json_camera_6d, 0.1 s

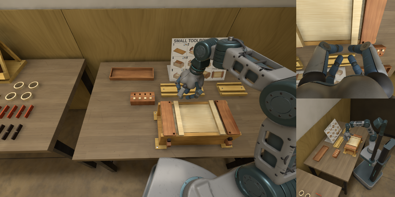R 187 -23 683, -10 59 80, -72 -60 35, 28, tips 0 -24 157, 23 0 157, 0 23 157, -24 0 156. Base. Head 22 54. Camera 1544, 0 -59 -81
{"arm": {"position": [0.187, -0.023, 0.683], "rotation": [-0.690, 0.540, -0.483, -0.717, -0.600, 0.354], "gripper": 0.028, "thumb": [0.000, -0.024, 0.157], "index": [0.023, 0.000, 0.157], "middle": [0.000, 0.023, 0.157], "ring": [-0.024, 0.000, 0.156]}, "base": [0.000, 0.000, 0.000], "head": [0.383, 0.943]}

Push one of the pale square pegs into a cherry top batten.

{"arm": {"position": [0.137, -0.039, 0.703], "rotation": [-0.691, 0.550, -0.468, -0.719, -0.590, 0.368], "gripper": 0.020, "thumb": [0.000, -0.020, 0.155], "index": [0.016, 0.000, 0.154], "middle": [0.000, 0.016, 0.154], "ring": [-0.018, 0.000, 0.154]}, "base": [0.000, 0.000, 0.000], "head": [0.383, 0.943]}
